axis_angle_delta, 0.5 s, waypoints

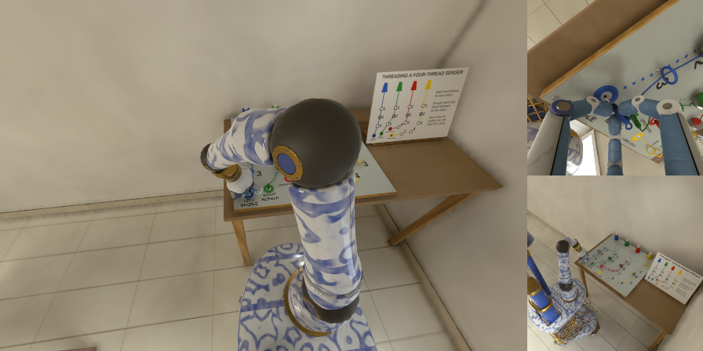R 414 145 802, 19 -32 -93, 46 -81 38, 10, tips 0 -12 132, 12 6 132, -11 6 132. Base. Head -6 51. Camera 15 143 1385, 62 -7 -78, -11 -99 0

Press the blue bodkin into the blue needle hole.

position: -0.1 -0.1 -0.6; rotation: 0.07 0.19 -0.98 0.7; gripper: 0.6; thumb: 0.0 0.0 0.0; index: -0.3 -0.1 -0.2; middle: 0.2 0.0 -0.2
base: 0.0 0.0 0.0
head: 0.1 0.0
